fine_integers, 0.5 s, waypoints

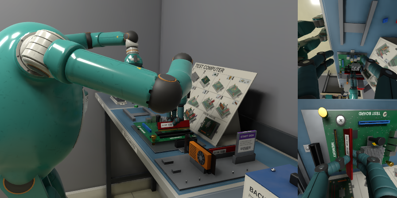R 462 -148 915, 0 16 -99, 1 99 16, 0, tips 0 -1 139, 12 12 148, -12 13 148. L 407 166 1013, 0 -38 -93, 100 0 0, 68, tips 0 43 145, 12 -42 147, -12 -42 147. Base. Camera 45 -966 1223, 35 91 -23, 94 -35 2
46179,-14819,91488,-104,-31302,-2478,0,0,-142,13946,1151,1211,14846,-1151,1258,14783,40718,16644,101290,20107,20043,-3957,6784,0,4323,14531,1152,-4161,14656,-1152,-4180,14654,0,0,0

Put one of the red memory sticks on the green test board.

46197,-15159,91120,-87,-30814,-6624,0,0,2158,12346,1152,-2129,12941,-1152,-1899,13060,40714,16623,101256,20109,20050,-3960,6821,0,4340,14528,1151,-4158,14652,-1152,-4257,14650,-4,-8,1
